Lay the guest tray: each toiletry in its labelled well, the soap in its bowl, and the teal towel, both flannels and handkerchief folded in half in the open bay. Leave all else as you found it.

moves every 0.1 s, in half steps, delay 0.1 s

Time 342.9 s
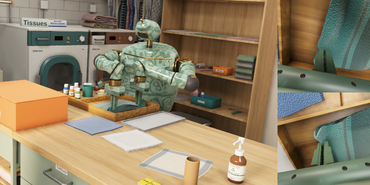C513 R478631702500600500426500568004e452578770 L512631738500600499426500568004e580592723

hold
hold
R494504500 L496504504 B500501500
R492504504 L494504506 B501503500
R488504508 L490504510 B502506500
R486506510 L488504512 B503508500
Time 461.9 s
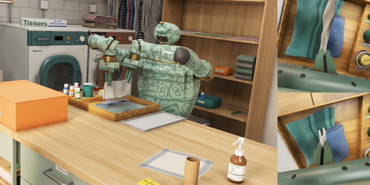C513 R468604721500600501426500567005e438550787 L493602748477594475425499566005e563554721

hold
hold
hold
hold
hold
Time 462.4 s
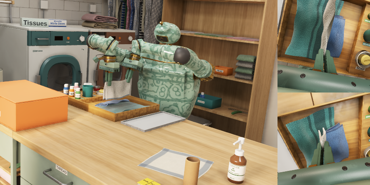C513 R468604721500600501426500567005e438550787 L493602749477594475425500566005e563555721

hold
hold
hold
hold
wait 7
R500508500502498502500 L500508500502500502500
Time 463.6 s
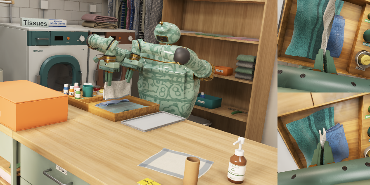C513 R468604721500600501426500567005e438550787 L493602749477594475425500566005e563555721

R500518498504498504500 L500518500504500504500
R502528494506498506500 L502528498504498506500
R502530492506498508500 L504532498506498506500
R504528492506498510500 L506532496506500508500
R508526492506498510500 L506530494506500508500
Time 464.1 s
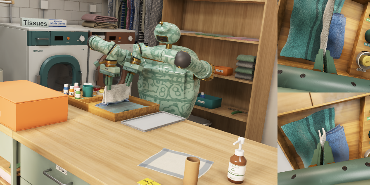C513 R468610720495600505425493566005e440551783 L493608748473594478425494566005e565559718

R512526492506498510500 L510526492508500508500
R512522490508500510500 L512522492510500508500
R514520488508500510500 L514520490508500510500
R516518488508500510500 L516520488508498510500e530542474
R516518488508500510500 L516518488510500510500
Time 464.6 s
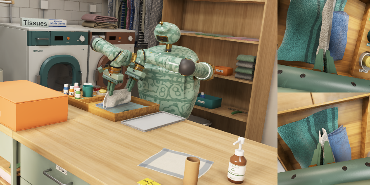C513 R471616717487598511426482564005e445552776 L496615745466592484426484565005e570568712

R516516486508500510500 L516518486510500510500
R516516486508500510500 L518516486510500510500
R518516486508500510500 L518516486510500510500
R518514486508500510500 L516514486508500510500
R516514486508500510500 L516514486508500510500
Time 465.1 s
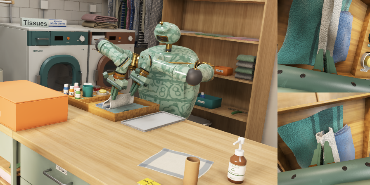C513 R476621713478596519428471563005e454553767 L500619741458590491428472563005e580579706

R516512486508500510500 L516512486508500510500
R516512486508500510500 L516512488510500510500
R516512486508500510500 L516512488510500510500
R516512488508500510500 L516512488508500510500
R514510488508500510500 L516512488508500510500
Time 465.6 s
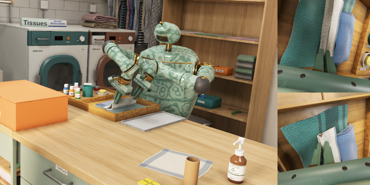C513 R480624709470592526431460560005e465556760 L504623738450586498430461560005e591589702

R514510488508500510500 L516510488508500510500
R516510488508500510500 L514510488510500510500
R514510488508500510500 L514508488508500510500
R512506490506498508500 L510506490506500508500
R508502494504500506500 L508504494506502506500
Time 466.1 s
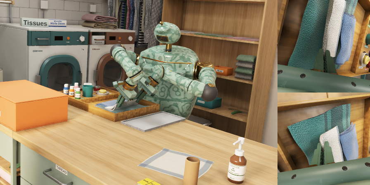C513 R484627706462587533435450557005e477559754 L508626734442582504434451557005e601597702

R504500498 L504502498
hold
hold
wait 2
R500500502500500500513 L500498502500500500513
hold
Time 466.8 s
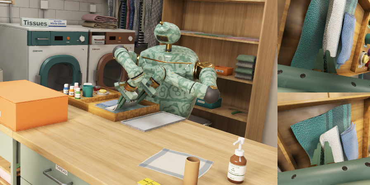C513 R484628705461586533435449557005e481561752 L509627733441581506435449557005e605600702

hold
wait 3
R502496500 L502498500
R502494498 L502496498
R504490498502500500500 L504492498
R506488496 L506490496
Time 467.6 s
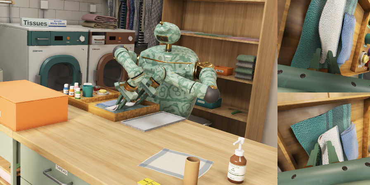C513 R485627705461586533435449557018e481561752 L509626733441581506435449557018e605600702

R508486496500498498500 L506488496
R510482494498500498500 L508488496500498500500
R510478492496500496500 L508486496498498498500
R512474490494500494500 L510482492496500496500
R510470490494500492500 L510478492496500494500
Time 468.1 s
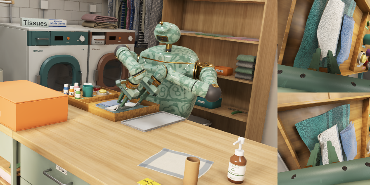C513 R487623703462587533434450557018e483559752 L511623732441581505435449556018e606597701

R508468494492500492500 L510476492496500494500
R498462502488500486500 L508472496492500492500
R488456512482500480500 L504470502490500490500
R478452522480500476500 L494464516486500484500e456440500
R474452528480500478500 L486460524484500482500
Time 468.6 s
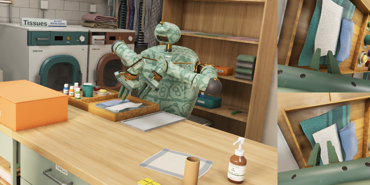C513 R487614703472593524429463561018e476553757 L513617730447585500432457559018e605587700

R470458534484496482500 L482458528482500480500
R468468540490492486500 L484460526484498480500
R466472548492490488500 L490468516488494480500
R464474554494488490500 L498478500494490480500
R461474562496488490500 L500484484498486482500
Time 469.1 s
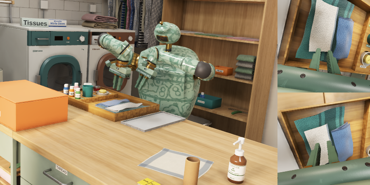C513 R479605712487599510422483561018e455546771 L509607736462592488425477562018e589567704

R459476570496488490500 L500486470500482482500
R455480578494488492500 L498488456502480482500
R453482586494488492500 L498488444502480482500
R451486594496486492500 L501490432502480484500
R451490596496488492500 L503492426502482484500e492496504
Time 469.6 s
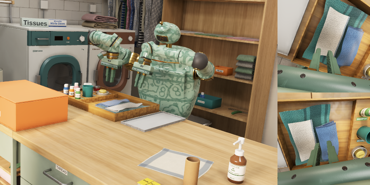C513 R468599730495600503415494552018e437545793 L509604727481597484414491550018e585558708

R459494582498490492500 L503496432502486486500
R469496562500492494500 L502498446500488490500
R484498534 L502498470
R494500514 L504498490
hold
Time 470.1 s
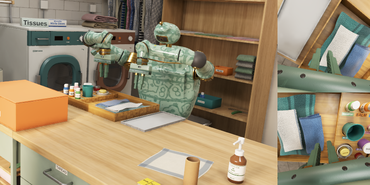C513 R459597748500600500411500545018e428550814 L509603712493599485408499539018e583557709

hold
hold
hold
B501502500
B502507499
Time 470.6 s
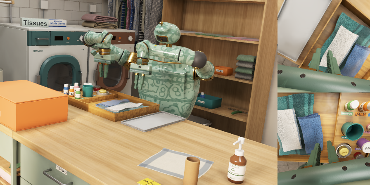C513 R458597749500600501411500545018e428550814 L509603712492598484408499539018e584557709

B505514497
B508522496
B510529494
L502500498 B512536493
B515543491
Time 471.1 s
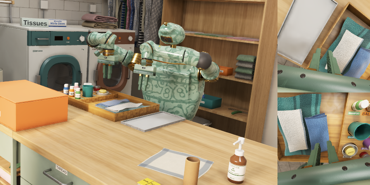C513 R465598743500600501411500546018e435550809 L516603705492598484408499540018e589557702

B517550490
B519554490
B521559489
B522562488
B523565487
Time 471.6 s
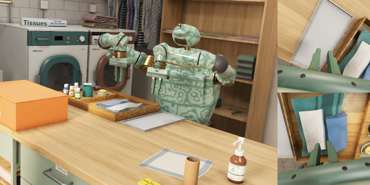C513 R484597726500600501413500550018e455550795 L533603687492598484410499543018e605557682

B524568487
R502498500 B524569487
B524570486
B525570486
B524567487
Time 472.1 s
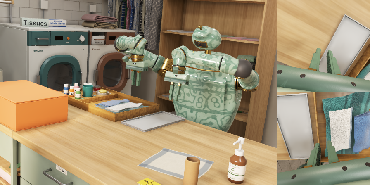C513 R507597704500600501416500554018e481550774 L554603662491598485412499548018e626557655

B523565488
B522563488
B521559488
B519554489
R498500502498500500500 B517549491
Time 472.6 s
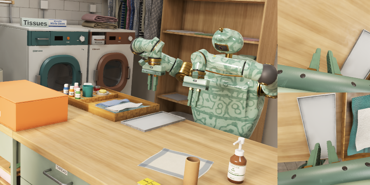C513 R528597683500600501418500558018e505550754 L573603639490598485414499552018e644557628

B515542492
B513536493
B510529494
B507522496
B505515497
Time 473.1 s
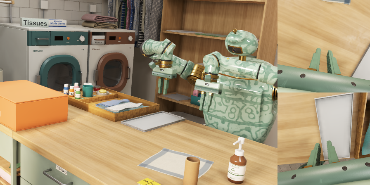C513 R539597669500600500420500560018e519550740 L583603624490598486416499554018e655557610

hold
hold
hold
hold
hold
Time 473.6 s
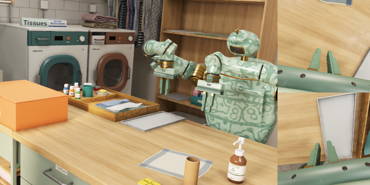C513 R540597668500600500420500560018e522550738 L584603623490598486416499554018e657557607

hold
hold
L490510478498498502540
L476524452496498502540
L465540430494498504530
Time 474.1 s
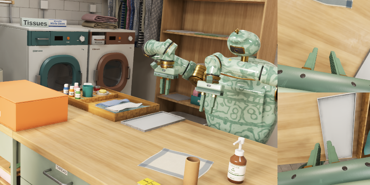C513 R540597668500600500420500560018e522550738 L583604620489598485416499554048e656558607

L459546418492496504500
L457548416490496506500
L457548416490496506500
L455550420490496506500
L455550422490496506500
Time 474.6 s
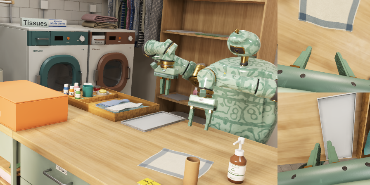C513 R540597668500600500420500560018e522550738 L572617598487597478414500551062e651570607

L455550426490498506500
L459548430490498506500
L466538444492498506500
L474526460494498504500
L486514480
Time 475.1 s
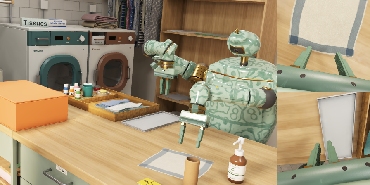C513 R540597668500600500420500560018e522550738 L562629581485595471412500548062e641580613

L494504494
hold
hold
L502508498498500502500
L502516498
L504522496
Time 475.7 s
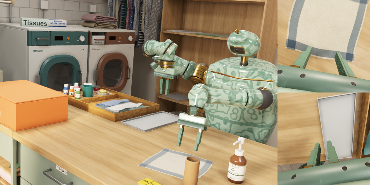C513 R540597668500600500420500560018e522550738 L561631579484594470412500548062e639581615

L502522496
L502522496
L502520498500500502500
L502512500
L502504500
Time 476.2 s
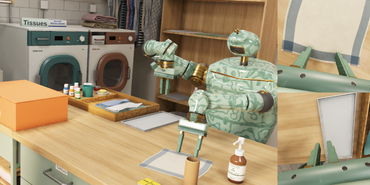C513 R540597668500600500420500560018e522550738 L561637578483594469412500548062e640585614

hold
hold
L502502500500500500497
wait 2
L500502500500500500496
hold
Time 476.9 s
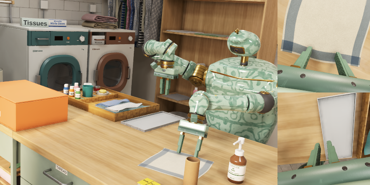C513 R540597668500600500420500560018e522550738 L561637578483594469412500548058e640585614

L500502500502500500497
hold
L500502502500500500497
hold
L500502502500502500497
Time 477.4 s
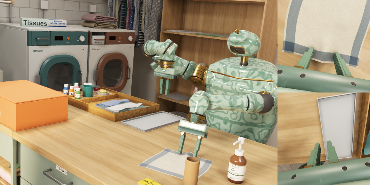C513 R540597668500600500420500560018e522550738 L561637578483594469412500548052e640585614

hold
L500502500500500500497
hold
L500502500500500500497
hold
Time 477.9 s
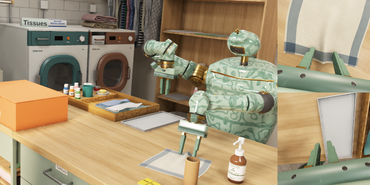C513 R540597668500600500420500560018e522550738 L561637578483594469413500548044e640585614

L502502502502500500497
hold
L500502500500500500497
hold
L500502502500500500497
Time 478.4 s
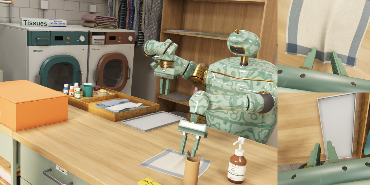C513 R540597668500600500420500560018e522550738 L561637578483594470413500549038e640585614

hold
L502502500500500500497
hold
L500502500500500500497
hold
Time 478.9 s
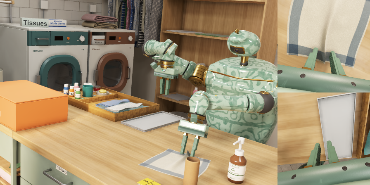C513 R540597668500600500420500560018e522550738 L561637578483594469413500549029e640585614

L500502502500500500497
hold
L500502500500500500497
hold
L502502502502500500497
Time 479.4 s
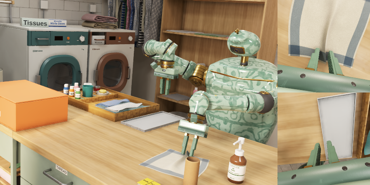C513 R540597668500600500420500560018e522550738 L561637578483594469413500549023e640585614

hold
L500502500500500500497
hold
L500502502500500500497
hold
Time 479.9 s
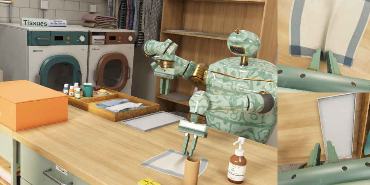C513 R540597668500600500420500560018e522550738 L561637578483594470413500549015e640585614

L502502500500500500497
hold
L500502500500500500497
hold
L500502502500498500497
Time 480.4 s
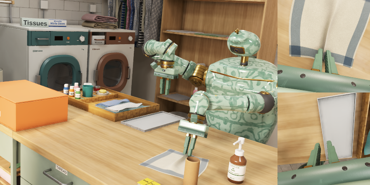C513 R540597668500600500420500560018e522550738 L561637578483594470413500549009e640585614

hold
hold
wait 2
R502500496500500500540 L502498502502502498497
R504502490500500500540 L504492506
R508506484500500500540 L506490512
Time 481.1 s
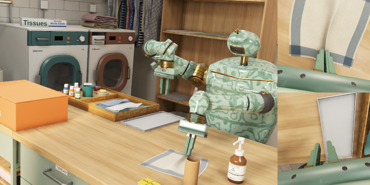C513 R540597668500600500420500560020e522550737 L561637578483594470412500548002e640585614

R510506480500502500511 L510490520500500500504
R510506478 L514494530500502500500
R508506478 L518498542
R508508480 L524498552502504498500
R508506480 L528498560
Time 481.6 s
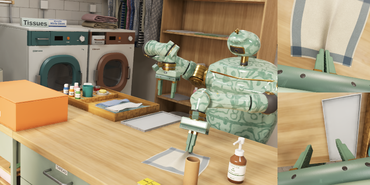C513 R542599662500600500421500561062e522549732 L564636584483594470413500550002e645584610

R510506480 L527498566
R510506480 L529500568500502500500
R508506480500502500500 L531500564500504500500e524484484
R508506478 L533498562502506500500
R508506480 L536498560502508498500
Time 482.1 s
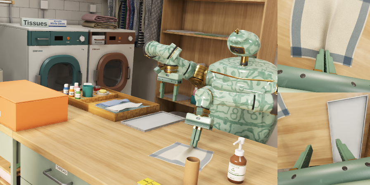C513 R544601657500600501421500561062e523549726 L571635600482594470415500552002e652582605

R510506480 L536500560500510498500
R510506480 L537500562500512498500
R508506480498502500500 L540500560502512498500
R508506478 L542498558502512500500
R508506478 L542498556500510500500
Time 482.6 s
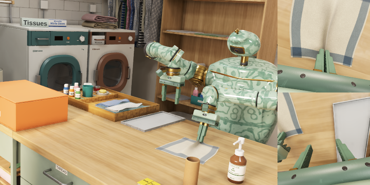C513 R547603651500600500421500562062e524549720 L581635616480594473420500560002e657579602

R510506480 L544500554500508500500
R510506480500502500500 L544500550502506498500
R508506480 L542500548502504498500
R508506480 L542500548e502490500
R508506480 L544500548500504500500
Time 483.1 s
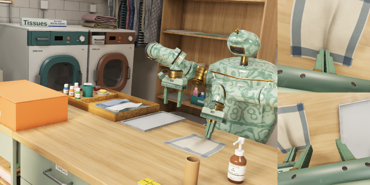C513 R549605646500600500422500563062e525550714 L591635630478594474424500565002e660576601

R508506480 L544500546
R508506478 L544500544500504498500
R508506480500502500500 L542500542
R508506484 L534500532
R506504490 L526500524500502500500
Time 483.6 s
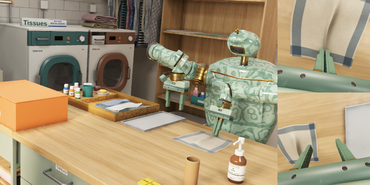C513 R551607640500600500422500563062e527550709 L602635642477594475426500567002e660572601

R502500494 L514500512
hold
hold
hold
hold
R522506480500502502500
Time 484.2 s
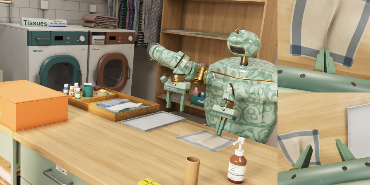C513 R551608638500600500423500563062e528551707 L606635645477594475426500567002e659570602

R544516458500504502500
R562526443500506500500
R569534437498508500500
R562540443498508500500
R552542450498506500500 L502498502
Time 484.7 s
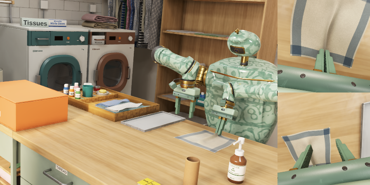C513 R563613627500600500425500567062e534553694 L606635645477594475426500567002e659570602

R542546460498504500500
R534552470
R528558476500502500500
R522556480500502500500
R512550486498502500500
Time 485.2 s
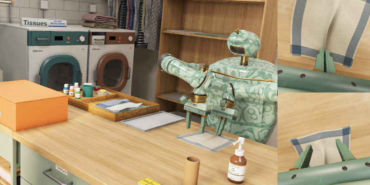C513 R573626618500600500428500569062e542561682 L606635645477594475426500567002e659570602

R506544496498502500500
R502536500
R500530500
R500522500
R500512502
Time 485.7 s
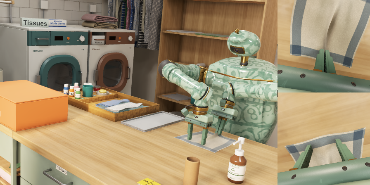C513 R575637616500600500429500570062e542567679 L606635645477594475426500567002e660570602

R500506502
hold
hold
R500504502500500500497
hold
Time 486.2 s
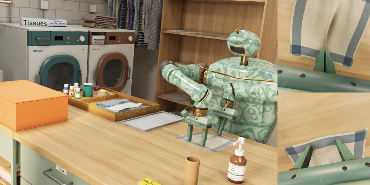C513 R575638616499600499429500570062e542568679 L606635645477594475426500567002e660570602

R500504502500500500497
hold
R502504500500500500497
hold
R500504502500500498497
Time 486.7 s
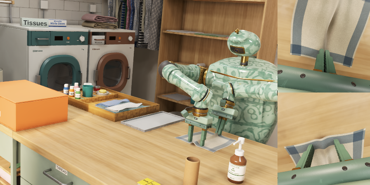C513 R575638616499600499429500570053e542568679 L606635645477594475426500567002e660570602

hold
R500504502500500500497
hold
R502504500500500500497
hold
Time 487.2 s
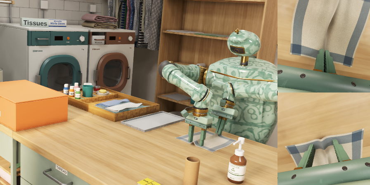C513 R575638616499600499429500570045e542568679 L606635645477594475426500567002e660570602

R500504502500500500497
hold
R500504500500500498497
hold
R502504502500500500497
